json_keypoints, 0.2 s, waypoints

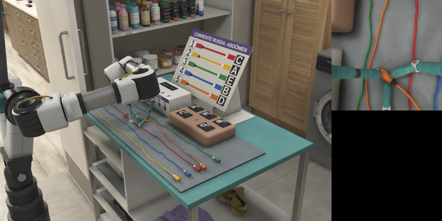R 592 -21 -6, 38 -19 -91, -81 40 -42, 18, tips 0 -18 167, 14 7 167, -11 6 167. Base. Camera -175 -1384 832, 49 75 -44, 83 -56 -4
{"arm": {"points": [546.7, 1.8, 102.4, 607.2, -28.8, 1.6, 576.7, -13.6, -14.3], "thumb": [0.0, -17.6, 167.1], "index": [13.8, 6.9, 167.0], "middle": [-10.9, 6.0, 167.2]}, "base": [0.0, 0.0, 0.000]}

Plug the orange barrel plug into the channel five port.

{"arm": {"points": [547.2, 1.6, 100.4, 605.9, -27.9, -1.3, 579.5, -14.8, -15.1], "thumb": [0.0, -17.3, 166.9], "index": [9.8, 5.9, 167.0], "middle": [-6.9, 4.0, 167.2]}, "base": [0.2, 0.0, 0.000]}
